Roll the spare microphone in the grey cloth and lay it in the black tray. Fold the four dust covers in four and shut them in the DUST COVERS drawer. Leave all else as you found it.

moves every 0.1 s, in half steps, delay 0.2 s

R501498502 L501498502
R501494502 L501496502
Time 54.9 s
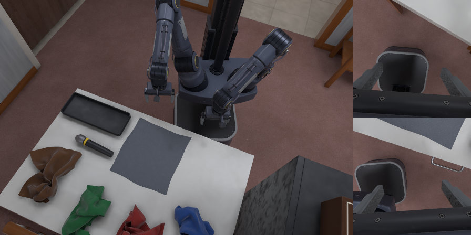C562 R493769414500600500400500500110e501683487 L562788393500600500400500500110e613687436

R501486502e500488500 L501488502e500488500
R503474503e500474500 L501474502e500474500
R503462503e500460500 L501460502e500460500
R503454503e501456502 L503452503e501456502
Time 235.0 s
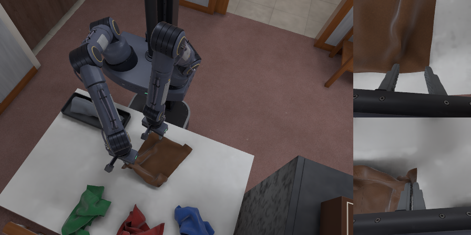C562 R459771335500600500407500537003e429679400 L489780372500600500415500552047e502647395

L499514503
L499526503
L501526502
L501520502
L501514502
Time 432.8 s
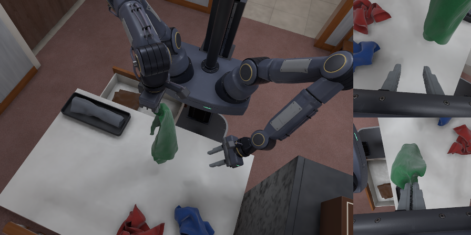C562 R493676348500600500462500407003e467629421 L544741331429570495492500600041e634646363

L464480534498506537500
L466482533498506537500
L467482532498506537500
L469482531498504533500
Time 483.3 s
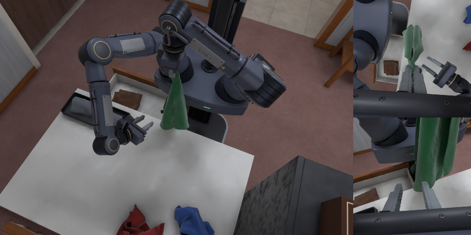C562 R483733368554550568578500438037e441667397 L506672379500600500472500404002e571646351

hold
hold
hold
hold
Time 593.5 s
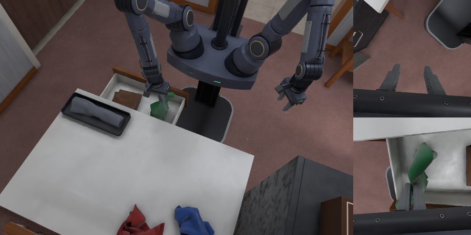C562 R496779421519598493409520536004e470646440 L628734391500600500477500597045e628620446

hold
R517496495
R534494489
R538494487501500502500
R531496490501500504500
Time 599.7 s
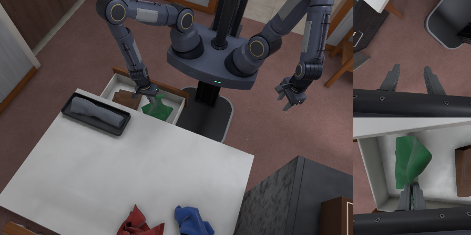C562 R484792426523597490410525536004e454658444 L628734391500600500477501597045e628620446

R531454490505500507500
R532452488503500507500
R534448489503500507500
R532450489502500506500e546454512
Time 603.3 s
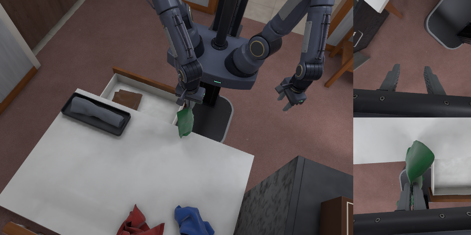C562 R527737387508600497407509537004e492631444 L629734390500600500477500597045e628620446

R534496439
R533498442
R532498440
R532500440
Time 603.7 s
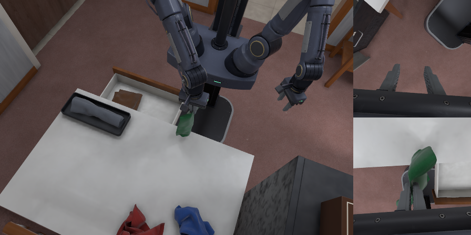C562 R532736377508600497407509537004e496636436 L629734390500600500477500597045e628620446

R533502436
R532506434497500499500
R529508437
R525508443499500498500
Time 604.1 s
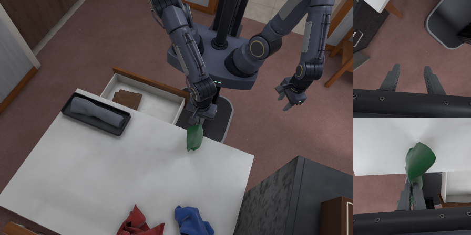C562 R539736364508600497407509537004e502643426 L629734390500600499477501597045e628620446

R516510453
R509514464499500498500
R500526478497500497500
R492534490496500495500
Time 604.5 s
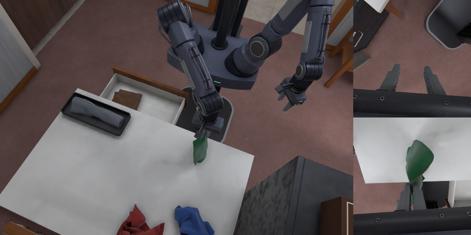C562 R543739353509600497408510537004e506650419 L629734390500600500477500597045e628620446

R486532501496500495500
R481524507498500494500
R477518511
R471514514499500496500
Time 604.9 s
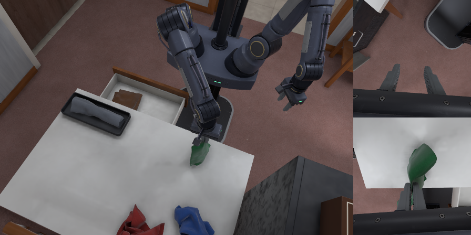C562 R542745351512599495408513537004e504653417 L629734390500600500477500597045e628620446

R470514516496500495500
R467514515498500494500
R471516514498500494500
R473520513497500493500
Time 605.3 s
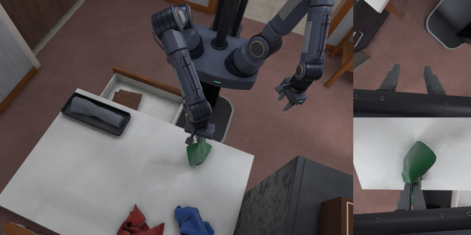C562 R536749353515599494408517536004e498652419 L629734390500600500477500597045e628620446

R474524515497500493500
R473524513497500493500
R475522512496500491500e461512505
R475524512496500491500e458516503
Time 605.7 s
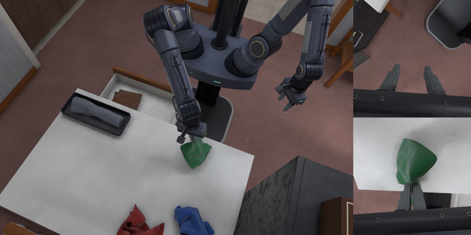C562 R531753355520598492409522536004e492653420 L629734390500600500477500597045e628620446

R475524512497500493500e463516504
R473526513497500493500
R473528513496500491500
R471528514496500491500
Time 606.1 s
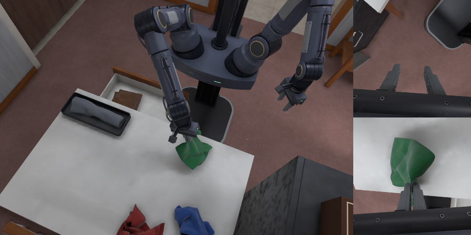C562 R526759357526596490411527535004e484656421 L629734390500600500477500597045e628620446

R471528514496500491500
R469530514496500491500
R471530514496500491500
R471530514496502491500
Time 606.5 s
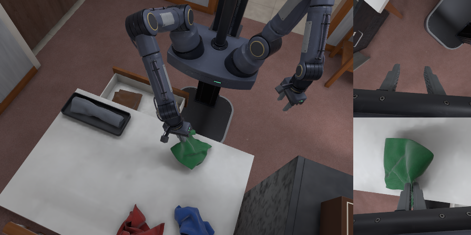C562 R520765360532594488413534535004e476660422 L629734390500600500477500597045e628620446

R471530514494502491500
R473528513494500491500
R475528512496500491500
R477528511496500491500
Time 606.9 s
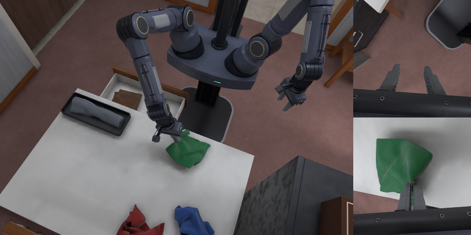C562 R514771362537591484415541534004e467666425 L628734390500600500477500597045e628620446

R477528511497500493500
R478528511497500493500
R480528510497500493500
R482526509497500493500
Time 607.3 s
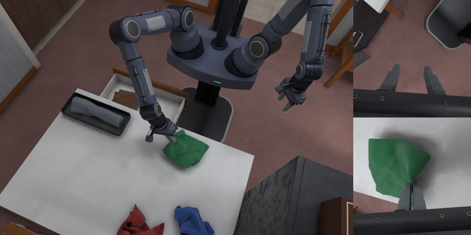C562 R509777364543589483418546533004e460672427 L628734390500600500477500597045e628620446

R488516507
hold
hold
hold
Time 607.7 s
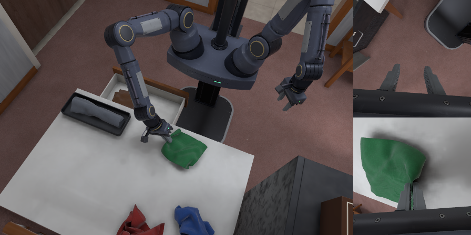C562 R506782365547587481420550532004e456677428 L628734391500600500477501597045e628620446

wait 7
R499504503499500496500
R497508503497500493518
hold
hold
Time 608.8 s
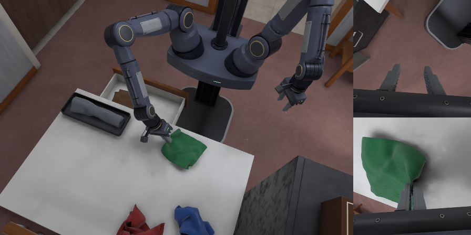C562 R506782365548586481420551532004e455679429 L629734390500600500477500597045e628620446

hold
hold
hold
hold
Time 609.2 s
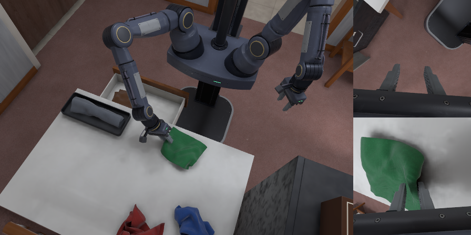C562 R506783365549585480421553532022e454680430 L628734391500600500477501597045e628620446

R497500503
R494500507
R488498509
R483498511
R481498512
R482498514
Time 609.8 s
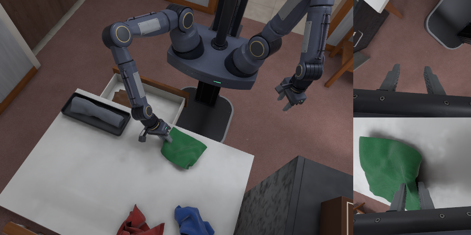C562 R504783366549585480421553532022e453679431 L628734390500600500477500597045e628620446

R480498514
R480498514
R480496514
R480494514
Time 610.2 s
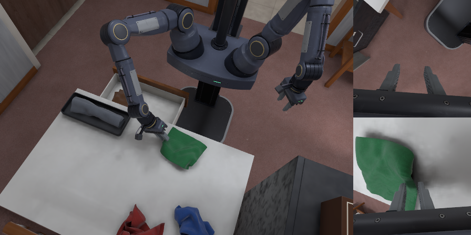C562 R500783369549585480421553532022e450679434 L628734391500600500477501597045e628620446

R482492514
R485492512501500502508
R492488514504500509500
R496482517507500519515
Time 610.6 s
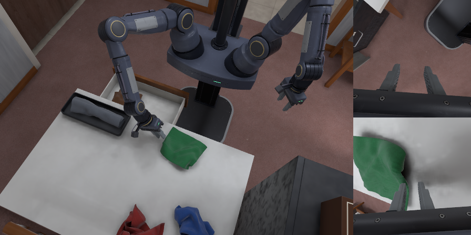C562 R496782371549585480421553532022e449678437 L628734391500600500477500597045e628620446

R498472522510500526500
R499466526511500528508
R503458529510500526500
R503456529510500524500
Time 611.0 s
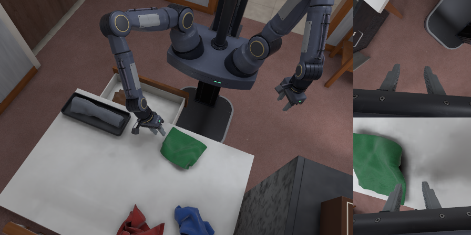C562 R495778375537592485415540534043e457665434 L628734390500600500477501597045e628620446

R502470521506500515500
hold
R499498503501500502500
hold
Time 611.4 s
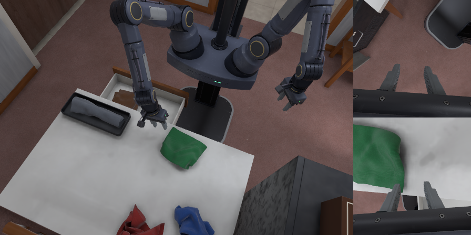C562 R495771379524596490411526536044e466655434 L629734391500600500477500597045e628620446

R501498502
hold
hold
L472510479500492500500
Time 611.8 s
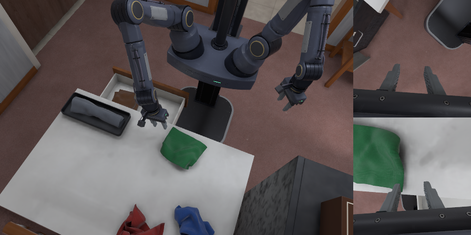C562 R495771379524597490410526536044e466655434 L628734390500600500477500597045e628620446

L445522457500484500500
L429530446500482500500
L428530449500480500503
L427530451498480501500
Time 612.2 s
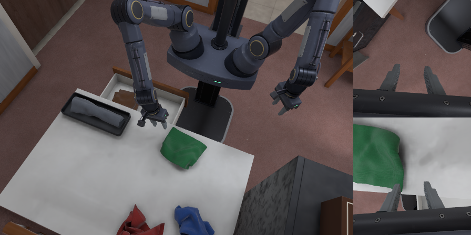C562 R495771379524597490410526536044e466655434 L620738383500600500469500595045e635623436

L428528453498480501500
L429528457500480500500
L429528461501480502500
L433528466499480503500
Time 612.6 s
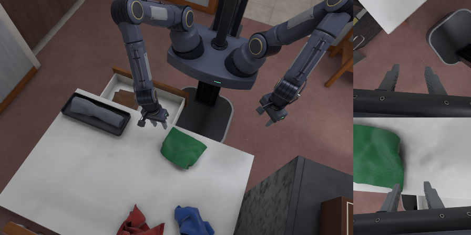C562 R495771379524597490410526536044e466654434 L605744373501600500456500590048e642632416

L434528468498480501500
L433528471500480500500
L433528472500480500500
L435526476498482501500
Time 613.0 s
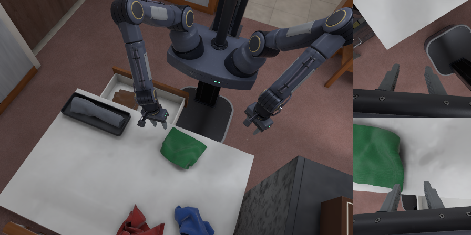C562 R495771379524597490410526536044e466654434 L591751366500600501444500583048e637639400

L436526478498482501500
L434526481500482500500
L434526481500482500500
L433526483498480501500e452534454
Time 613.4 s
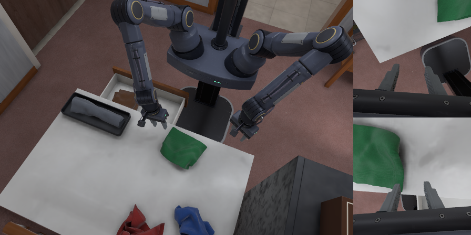C562 R495771379524597490410526536044e466654434 L577756361500600500433500575048e629645389

L436526484498480501500
L435526489498482501500
L434526491500482500500
L435524493500482500500
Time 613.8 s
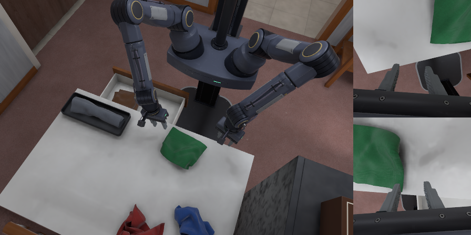C562 R495771379524597490410526536044e466654434 L564762358500600500424500565048e618652381

L440524496500484500500
L461516498498488501500
hold
hold
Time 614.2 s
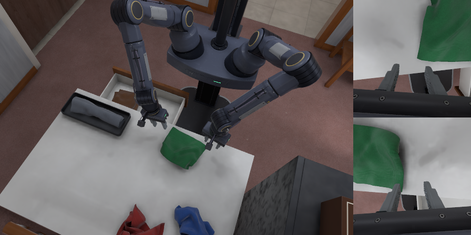C562 R495771379524597490410526536044e466654434 L552767356501600500417500556048e607657377

hold
hold
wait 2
L503498501
hold
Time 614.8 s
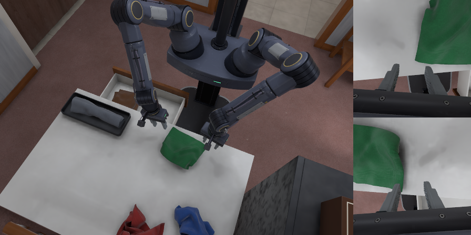C562 R495771379524597490410526536044e466654434 L552767356500600500417500555048e607657377

hold
hold
L496518506501500502500
L490538508501500504497
L487550510503502503500
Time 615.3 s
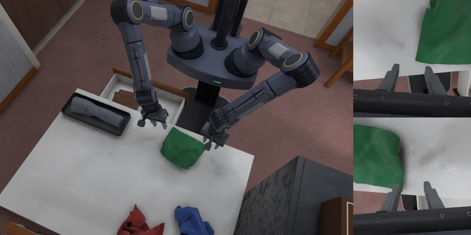C562 R495771379524597490410526536044e466654434 L552767356500600500417500555048e607657376

L487548510
L487546510501500504500
L488544509e489536483
L494528507501500502500e496526489
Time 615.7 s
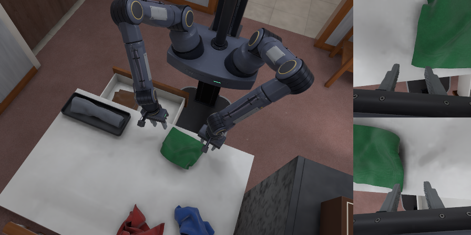C562 R495771379524597490410526536044e466654434 L549777358498600502417498556045e603664373

hold
L501498502
hold
L501500502
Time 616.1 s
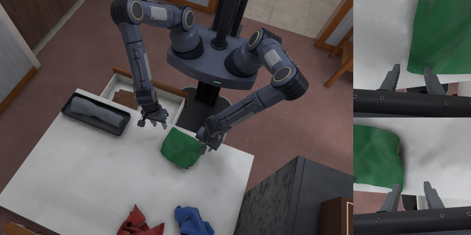C562 R495771379524597490410526536044e466654434 L548782359497600502417496556045e602667372

L501506502
L501512502
L501516502
L500516500
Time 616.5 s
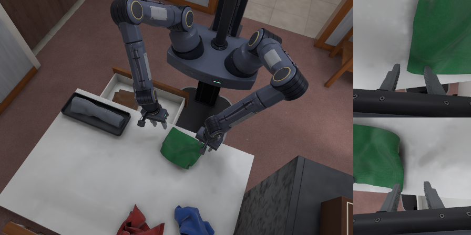C562 R495771379524597490410526536044e466654434 L548783359497600502417496556045e602668371

L501516502
L501514502
L501508502
hold
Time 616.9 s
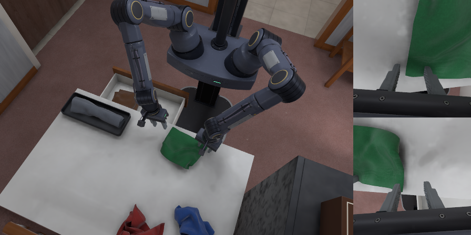C562 R495771379524597490410526536044e466654434 L548786359497600502417496556045e601670370

hold
L501506502500500500495
L500506504500500500492
L498506505
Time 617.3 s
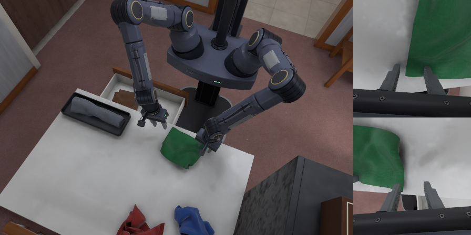C562 R495771379524597490410526536044e466655434 L548786359496600502417496556045e601670370

L496506506
hold
L500506504499500496492
hold
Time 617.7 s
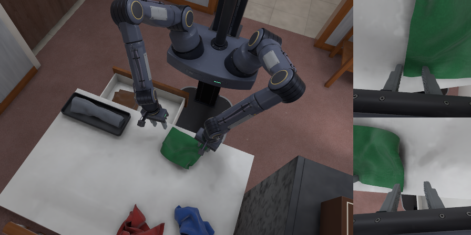C562 R495771379524597490410526536044e466655434 L547786359496600503417495556036e601670370

L501508504499500498493
L500508504
L500508504499498498496
L500508504
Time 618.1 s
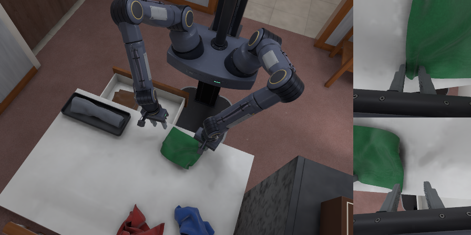C562 R495771379524597490410526536044e466654434 L546786360496600502417495556023e600670370

L500508504501500497494
L498508505
L498508505499500498495
hold
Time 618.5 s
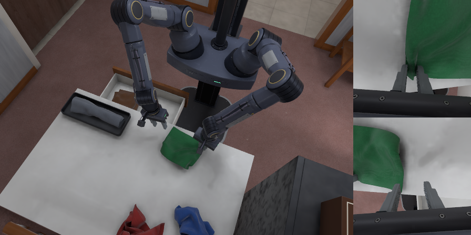C562 R495771379524597490410526536044e466655434 L546786360496600502417496556015e599670371

L500508506500500500494
L498508507
L498508507
L497508508
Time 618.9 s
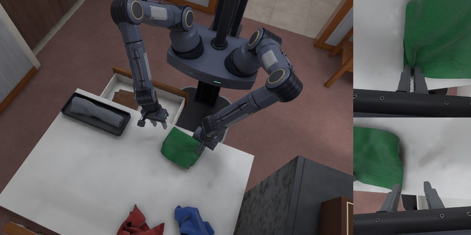C562 R495771379524597490410526536044e466655434 L545786360496600502417496556005e599669371

L495508509
hold
hold
hold
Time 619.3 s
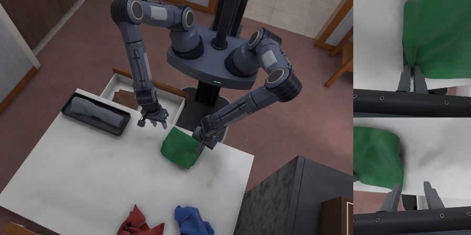C562 R495771379524597490410526536044e466654434 L544786361496600502417496556005e598669371

L505506502502500499506
L508506499502500499517
L512504497
L514502497499498498530
L512500497
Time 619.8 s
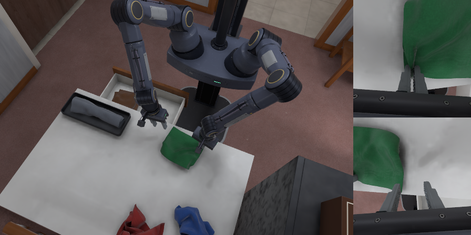C562 R495771379524597490410526536044e466654434 L545786360496600502417496556012e599670371

L511500496500500500519
L513498495
L510496494
L507494497501500502500
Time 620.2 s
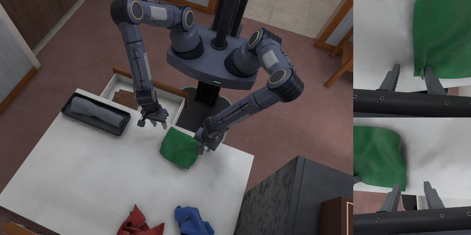C562 R495771379524597490410526536044e466654434 L547786359497600502417496556046e600669371

L502492499501500504500
L501490502504500505500
L499490503504500505500
hold
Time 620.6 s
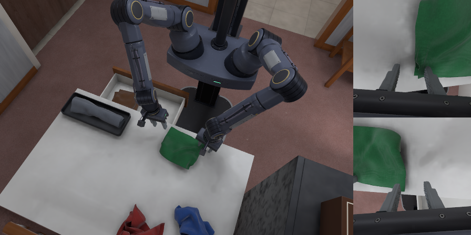C562 R495771379524597490410526536044e466654434 L548785359495600504417493556046e603669371

hold
hold
L498498505497500497500
L492498507495500493500
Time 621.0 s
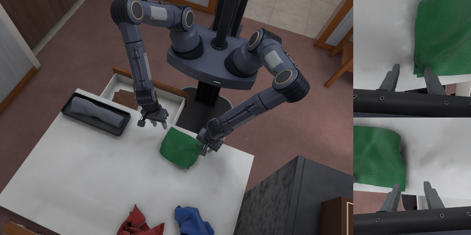C562 R495771379524597490410526536044e466654434 L548784359493600505417492556046e604669370

L488496509494500491500
L490498506494500491500
L493502505495500493500
L499506503
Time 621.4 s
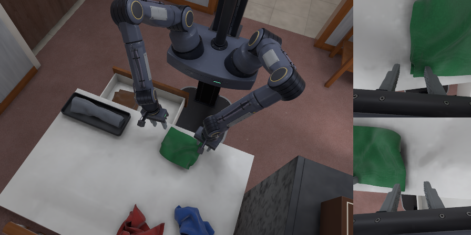C562 R495771379524597490410526536044e466654434 L546784360498600501417498556046e599667372

L501508502
L501506502
L501506502
L501506502
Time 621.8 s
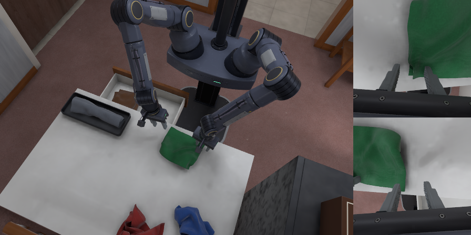C562 R495771379524597490410526536044e466654434 L546785360500600500417500556046e596668372

hold
hold
hold
L499504503500500500496
L498502505500500500492
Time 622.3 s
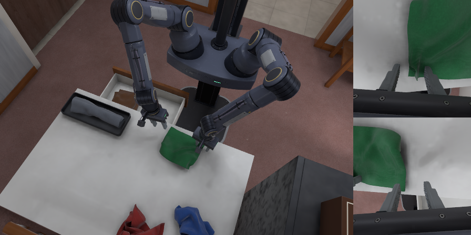C562 R495771379524597490410526536044e466654434 L545786360500600500417499556046e596668371

L496502506
L496502506499500498487
L498502505
L498502505499500498496
L498504505500500500500
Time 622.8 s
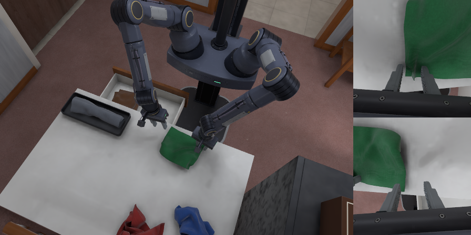C562 R495771379524597490410526536044e466654434 L544786361500600500417500556032e595668372

L498504505500500500494
L496502506
L498502505499500498496e499508496
L496504506e499508496
